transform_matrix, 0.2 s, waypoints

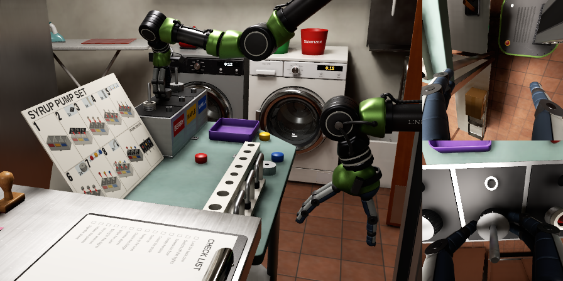R 704 -359 963, 0 2 -100, -2 100 2, 50, tips 0 -33 144, 12 34 146, -12 34 146. L 130 219 846, 25 0 -97, -97 3 -25, 126, tips 0 75 145, 12 -74 147, -12 -74 147. Base. Camera 181 1076 1340, 23 -91 -34, -97 -24 -1
right matrix: -1.000 -0.016 -0.003 0.704 -0.016 1.000 0.015 -0.359 0.003 0.015 -1.000 0.963; gripper: 0.050; thumb: 0.000 -0.033 0.144; index: 0.012 0.034 0.146; middle: -0.012 0.034 0.146
left matrix: -0.026 -0.967 0.252 0.130 -1.000 0.027 0.000 0.219 -0.007 -0.252 -0.968 0.846; gripper: 0.126; thumb: 0.000 0.075 0.145; index: 0.012 -0.074 0.147; middle: -0.012 -0.074 0.147
base: 0.000 0.000 0.000

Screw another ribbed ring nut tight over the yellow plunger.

right matrix: -0.789 -0.615 -0.001 0.704 -0.615 0.789 -0.002 -0.360 0.002 -0.001 -1.000 0.964; gripper: 0.048; thumb: 0.000 -0.034 0.145; index: 0.012 0.030 0.146; middle: -0.012 0.030 0.146
left matrix: -0.027 -0.967 0.252 0.130 -1.000 0.027 0.000 0.219 -0.007 -0.252 -0.968 0.846
